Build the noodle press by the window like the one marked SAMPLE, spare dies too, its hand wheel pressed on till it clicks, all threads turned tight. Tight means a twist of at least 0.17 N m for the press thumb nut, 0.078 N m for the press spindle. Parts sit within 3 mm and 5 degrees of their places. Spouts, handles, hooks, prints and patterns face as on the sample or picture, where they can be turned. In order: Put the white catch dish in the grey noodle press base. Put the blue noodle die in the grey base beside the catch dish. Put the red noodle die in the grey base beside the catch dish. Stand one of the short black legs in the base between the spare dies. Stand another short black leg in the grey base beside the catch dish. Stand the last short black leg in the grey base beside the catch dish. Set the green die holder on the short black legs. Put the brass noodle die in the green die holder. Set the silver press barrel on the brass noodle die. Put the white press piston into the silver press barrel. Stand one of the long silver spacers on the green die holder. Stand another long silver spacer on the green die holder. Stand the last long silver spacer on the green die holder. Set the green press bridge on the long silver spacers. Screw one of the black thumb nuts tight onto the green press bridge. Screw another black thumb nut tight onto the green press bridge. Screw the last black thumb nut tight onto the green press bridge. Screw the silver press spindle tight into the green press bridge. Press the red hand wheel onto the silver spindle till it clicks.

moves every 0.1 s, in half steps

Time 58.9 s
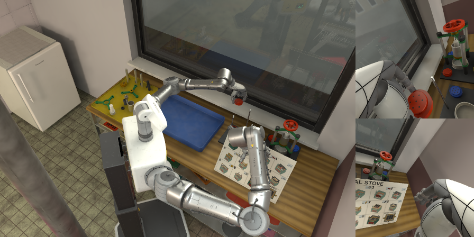C548 R585788454500600500596500527104t509490633i525612635m506613635r489613631e567764363 L596835596504599487403501475032t513484634i517419635m507451568r489454560e486812607

Lt502476496
Lt502476496
Lt502476496
Lt502476496
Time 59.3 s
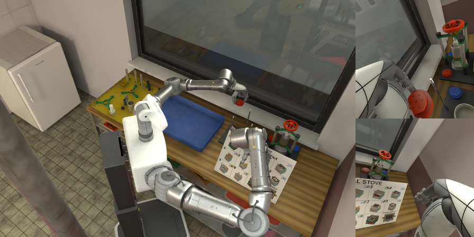C548 R588789451499600500596501527104t509490633i525612635m506613635r489613631e567765362 L599835594504599487403500475032t513484634i517419635m507451568r489454560e487812607

Lt502476496
Lt502475495
Lt502475495
Lt502476496
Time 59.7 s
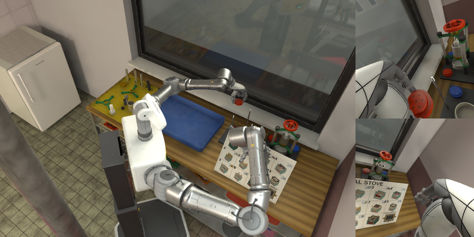C548 R587789453500600500596500527104t509490633i525612635m506613635r489613631e567764363 L597835595504599487403501475032t513484634i517419635m507451568r489454560e487812607

L500510496t502476496
L498528496t502476496
L496556498t502476496
L496576500t502476496
